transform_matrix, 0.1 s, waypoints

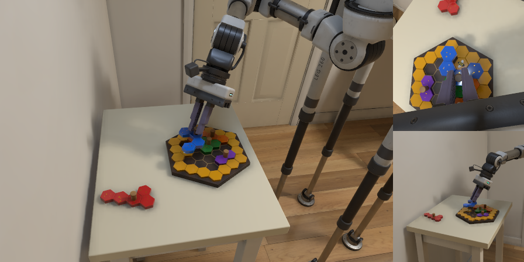R 691 -63 930, 47 22 -86, 43 -90 0, 12. Camera 999 422 1390, -42 -65 -63, -86 51 4
matrix: 0.773 0.427 0.469 0.691 0.365 -0.904 0.221 -0.063 0.518 0.000 -0.855 0.930; gripper: 0.012

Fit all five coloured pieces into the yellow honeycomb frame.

matrix: 0.757 0.462 0.462 0.692 0.391 -0.887 0.246 -0.060 0.523 -0.005 -0.852 0.910; gripper: 0.000
